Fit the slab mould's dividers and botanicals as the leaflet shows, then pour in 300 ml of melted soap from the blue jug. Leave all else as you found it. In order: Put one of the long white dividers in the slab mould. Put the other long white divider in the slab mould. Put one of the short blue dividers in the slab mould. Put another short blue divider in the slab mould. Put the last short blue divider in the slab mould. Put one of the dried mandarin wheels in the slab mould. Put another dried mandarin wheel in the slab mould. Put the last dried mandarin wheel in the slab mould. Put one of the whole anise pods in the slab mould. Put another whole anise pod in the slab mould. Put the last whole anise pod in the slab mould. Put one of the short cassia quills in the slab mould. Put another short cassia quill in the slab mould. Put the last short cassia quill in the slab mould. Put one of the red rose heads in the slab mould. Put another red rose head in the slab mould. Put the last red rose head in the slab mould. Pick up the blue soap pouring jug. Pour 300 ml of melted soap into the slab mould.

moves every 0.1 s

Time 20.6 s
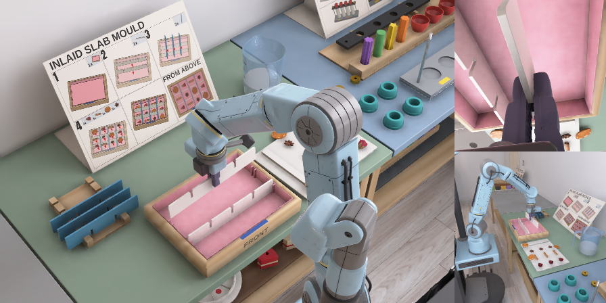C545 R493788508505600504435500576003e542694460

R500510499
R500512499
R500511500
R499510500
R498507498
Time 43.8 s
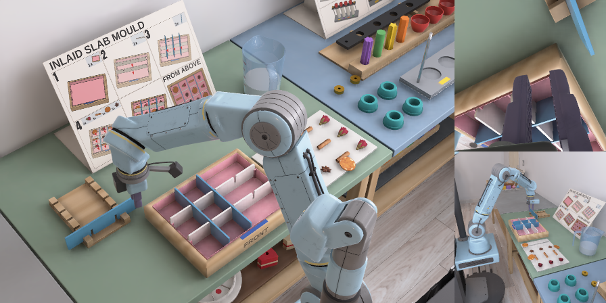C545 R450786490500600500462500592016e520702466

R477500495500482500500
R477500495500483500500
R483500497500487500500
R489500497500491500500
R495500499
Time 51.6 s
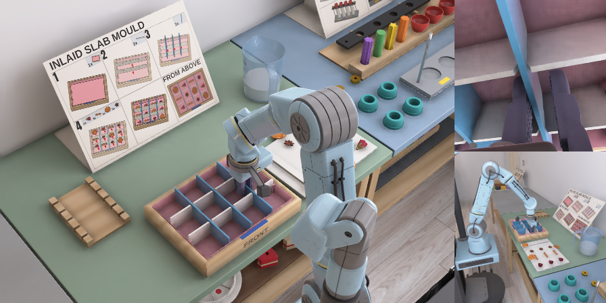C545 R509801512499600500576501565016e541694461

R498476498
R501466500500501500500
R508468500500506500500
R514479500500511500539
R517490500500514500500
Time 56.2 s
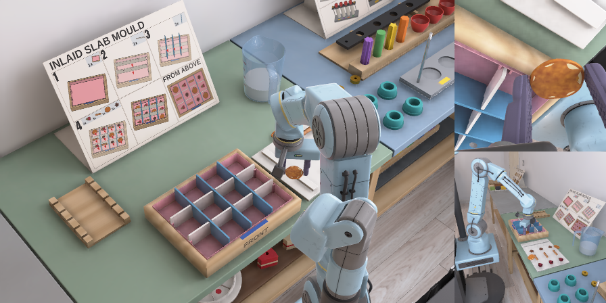C545 R532789517500600500600500492043e549691453

R449499487
R449500487
R449500487
R449500487
R450500487
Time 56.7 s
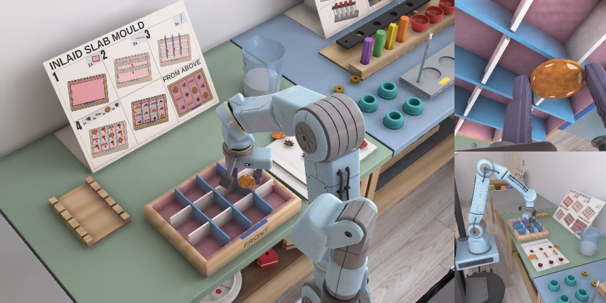C545 R504789510500600500600500492043e542692453

R450500488
R449500487
R449500487
R449500487
R450500488
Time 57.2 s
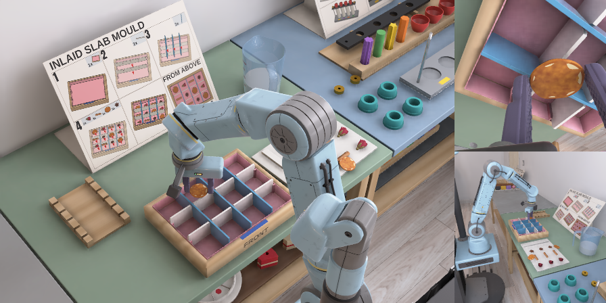C545 R475789503500600500600500492043e531695458

R452501488
R465504491
R479507494
R491505498
hold
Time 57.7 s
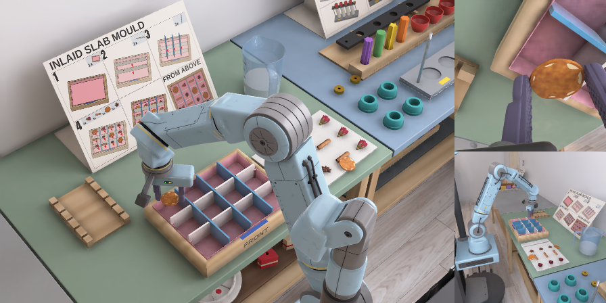C545 R462791499500600500600500492043e522699461

R500500500
hold
R500501500
R500508500
R500516500
R500524500e495506511
R500526500e493507512
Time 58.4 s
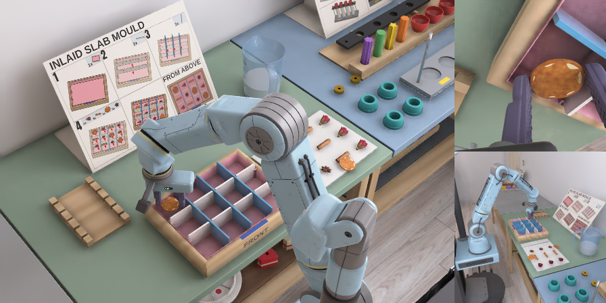C545 R462797499500600500600500492043e520701464

R500522501
R500513500500499500510
R500506500500499500504
hold
hold
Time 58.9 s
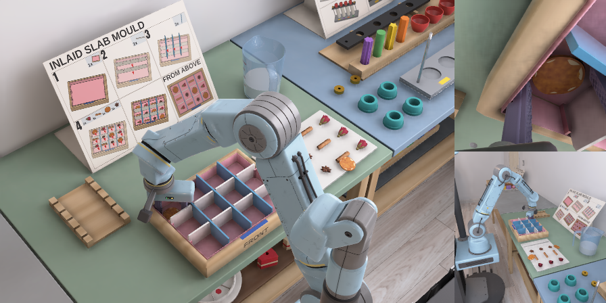C545 R462804499500600500600500493047e517703466

hold
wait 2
R500491500
R501480500
R502468500
R506462502
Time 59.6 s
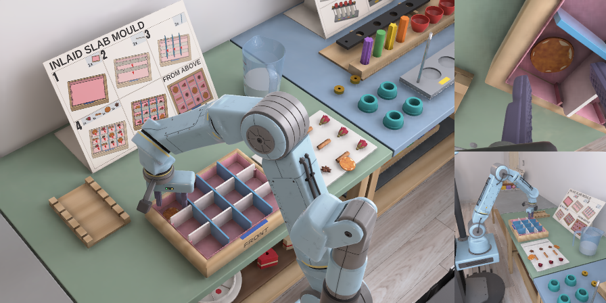C545 R462794500500600500600500493047e520700463

R522470507
R538485513500500500508
R547496516
R549500515
R551501516
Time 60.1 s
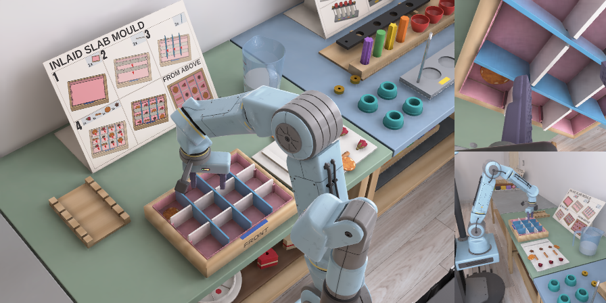C545 R485788507500600500600500493055e533695458

R550500516
R550501516
R549501516
R549501516
R551500516
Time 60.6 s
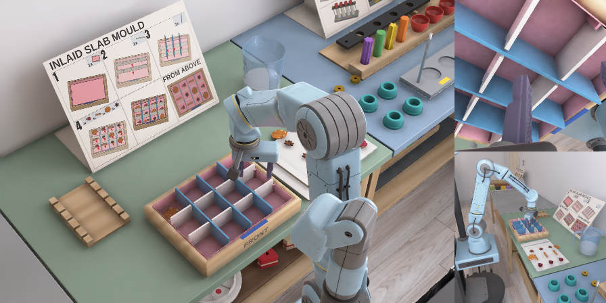C545 R513788516500600500600500493055e543692455

R550500516
R550501517
R549501516
R550501516
R550501516
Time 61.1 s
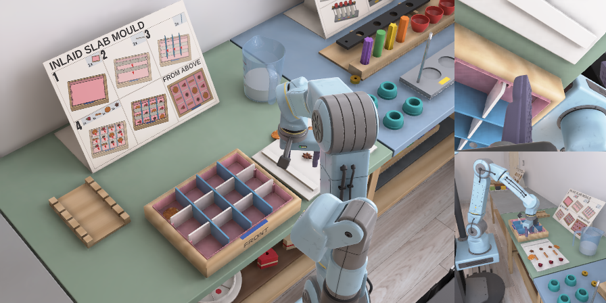C545 R540789525500600500600500493055e549692457

R549502516
R548504516
R546506515
R535506511
R522505507
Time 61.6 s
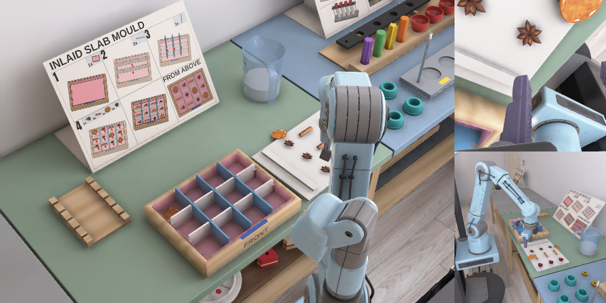C545 R563791532500600500600500493055e555694464

R510503504
hold
hold
hold
hold
R501502501500498500500
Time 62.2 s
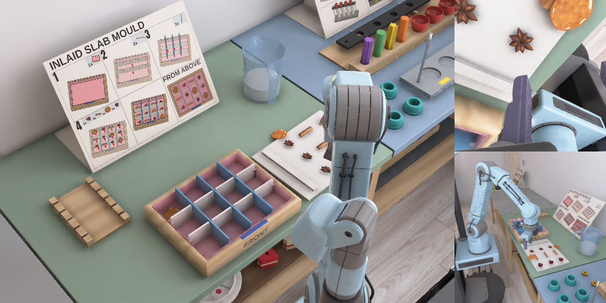C545 R565792533500600500600500493055e556695465

R503505502500494500500
R506508504500489500500
R507510505500485500500
R508511507500483500500
R507511506500483500500e510505510
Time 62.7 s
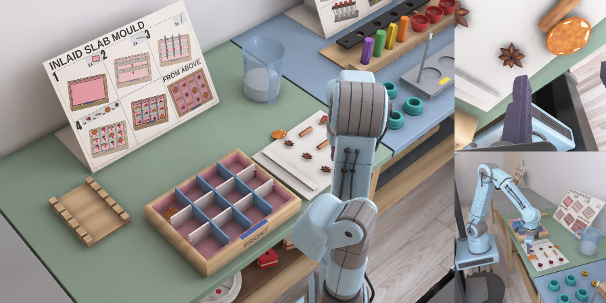C545 R568797536500600500598500518055e558697470

R506511505500483500500
R506511504500485500500
R505516504500491500500
R504521503
R504517502
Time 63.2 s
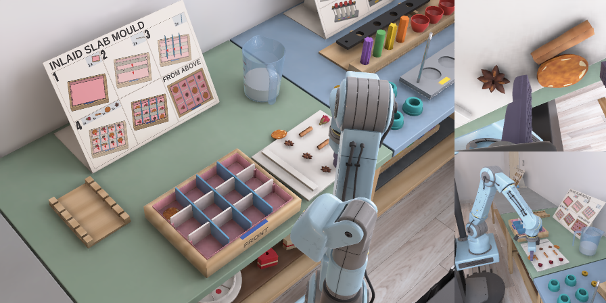C545 R571805538500600499593501536055e562700476

R505510502
R503505501
hold
R499501500500500500490
R499501500500500500483
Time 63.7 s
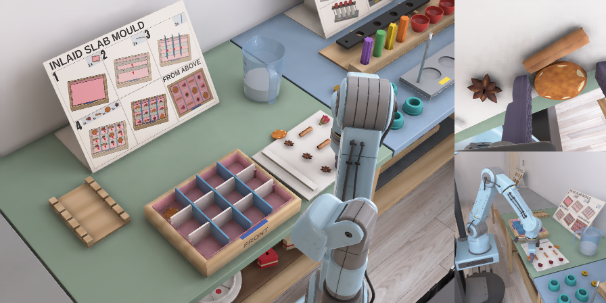C545 R572807538500600500594500535046e562701478

hold
hold
hold
R500501500500500500493
hold
hold
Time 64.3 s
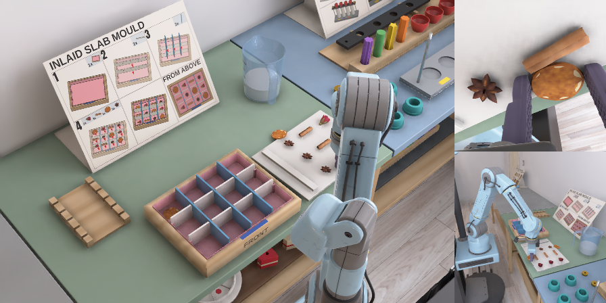C545 R572807538500600500594500535043e562701478

R499492500500500500504
R498481499
R493466497500501500500
R485459494500502500500
R470467488500505500500
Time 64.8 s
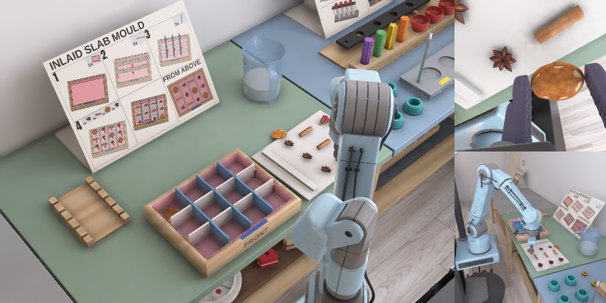C545 R570796537500600500594500534043e560697469

R458483483500508500500
R451494481499509500500
R449498480499509501500
R448500479500508501500
R450500479500508500500
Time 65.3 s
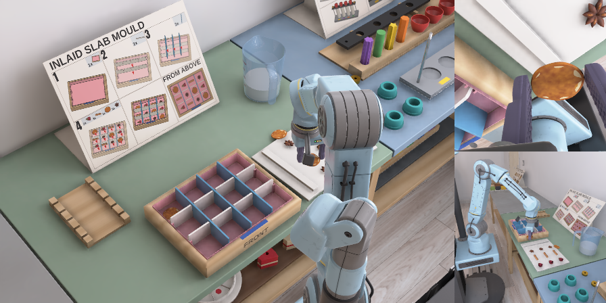C545 R546789527500600500598500520043e551693458

R449500480500509500500
R450500481500509501500
R449500479500508501500
R450500480500508500500
R451500481499508500500
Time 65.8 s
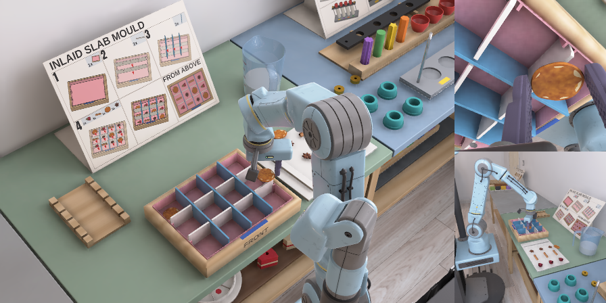C545 R515789515500600501600500502043e545692454

R453501481499508500500
R464504485500506501500
R478507491500504501500
R491505497
hold
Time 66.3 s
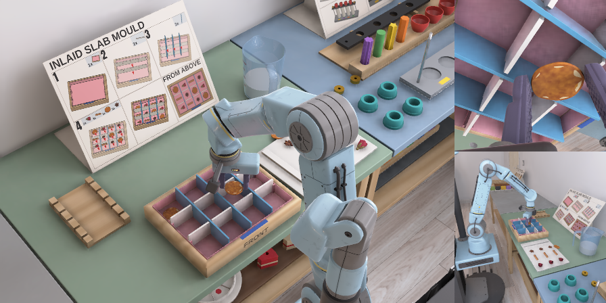C545 R499791508500600500600500492043e540693455

R500500500
hold
R500501500
R500506500
R500512500
R500517501
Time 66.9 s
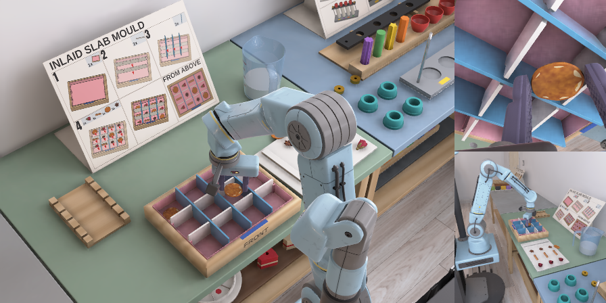C545 R498794508500600500600500492043e539693457

R500519501
R500515500
R500510499500500500510
R500505500500500500503
hold
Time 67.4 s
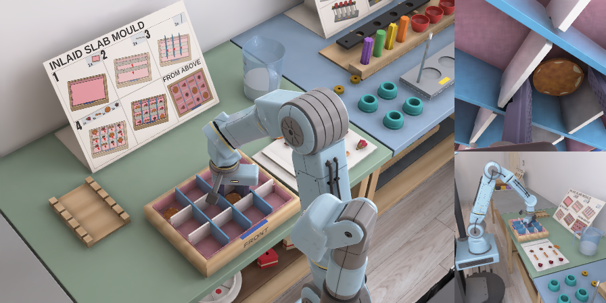C545 R498801508500600500600500492046e536695461

R500500500
hold
hold
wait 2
R500492500
R500482501
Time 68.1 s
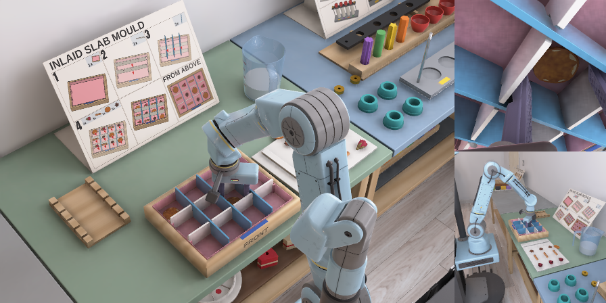C545 R498798509500600500600500492046e537695460

R503472504501499500500
R507469510500496500500
R516478522500490500500
R524493534500485499510
R527500538500483499500
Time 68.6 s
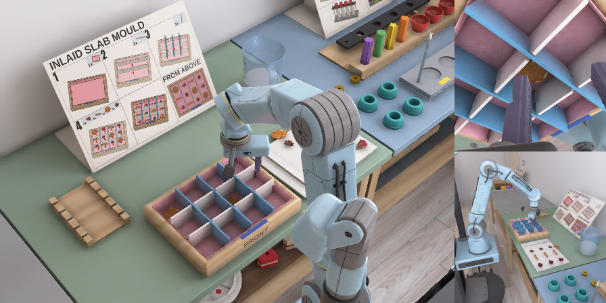C545 R506788520500600500600500510052e541693458

R529501540500482500500
R529501539500483500500e510508525
R528501540501482500500
R527501537501483500500
R526503535500483500500
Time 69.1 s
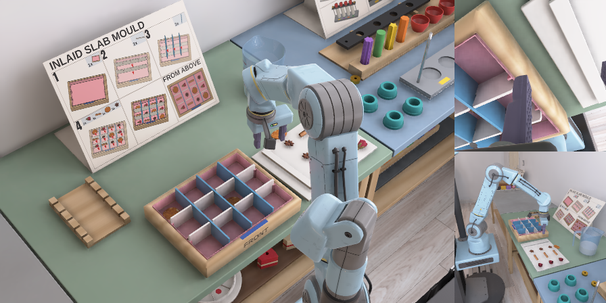C545 R522789541500600500591500542055e546698472

R525506535500485500500
R523508533500487500500
R519508526501491500500
R513507517501495500500
R505504508
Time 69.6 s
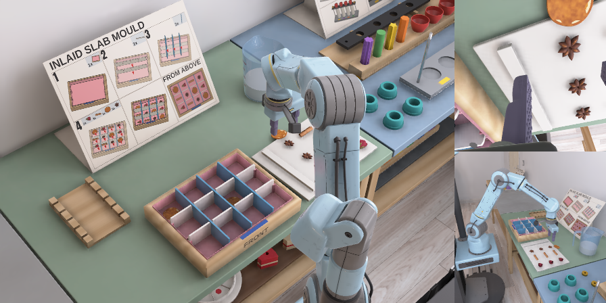C545 R532792555500600500581500558055e550704484

hold
R500500500500500500500
hold
hold
R499504506
R497510512
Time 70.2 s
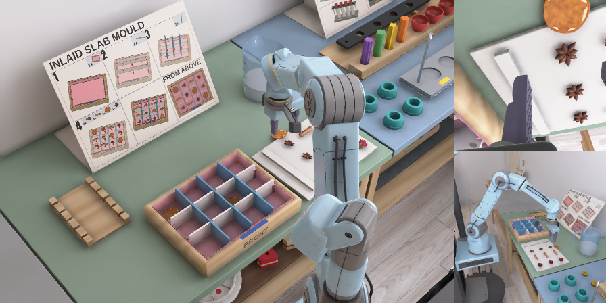C545 R531794557500600500581500558055e550705485

R496518519
R496522522
R498524517
R500522509
R502515504
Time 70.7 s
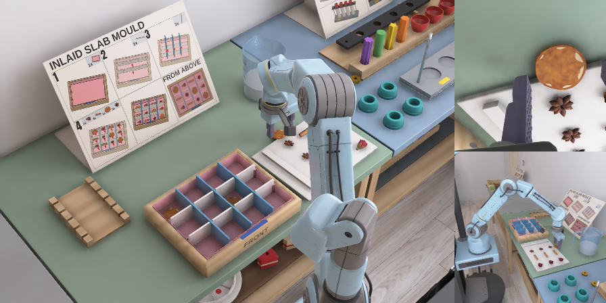C545 R530804565500600500581500558055e548713496

R503510502
hold
R501501500
R500500500500500500482
hold
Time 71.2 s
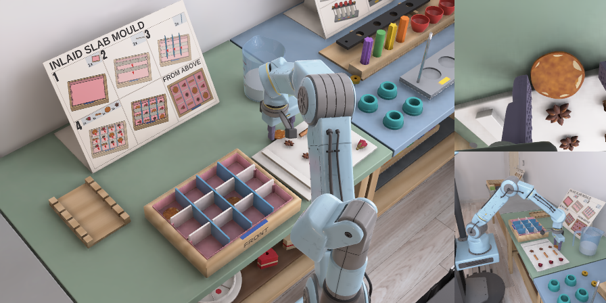C545 R531807565500600500581500558049e548714497

hold
hold
hold
R500501500500500500493
R500501500500500500504
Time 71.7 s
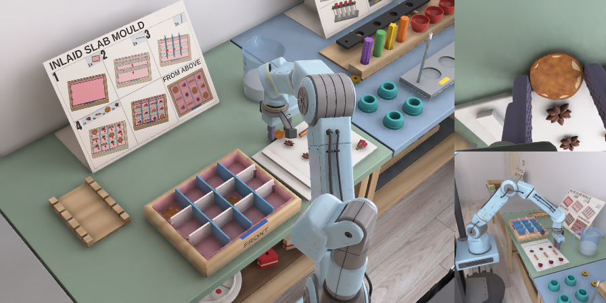C545 R531807565500600500581500558042e548714497

hold
hold
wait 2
R500492500
R500481500
R500467495
